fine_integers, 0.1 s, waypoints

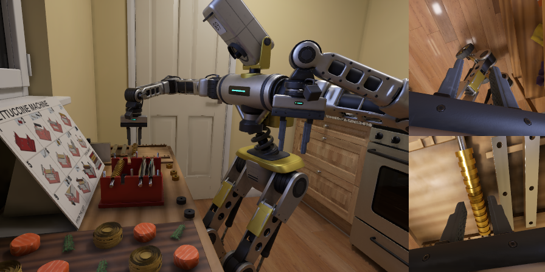R 391 -356 59, 0 1 -100, 95 -31 0, 32. L 220 340 197, 0 0 -100, 64 -77 0, 40. Base. Camera 709 703 341, -53 -82 -22, -84 54 5
39101,-35584,5902,-25437,-18361,-39,3227,22009,33995,19709,29501,10707,12,3956,0,0,0

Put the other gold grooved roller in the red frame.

39075,-35558,3517,-25502,-18438,-79,3227,22051,33927,19742,29499,10708,14,3956,-1,-1,3
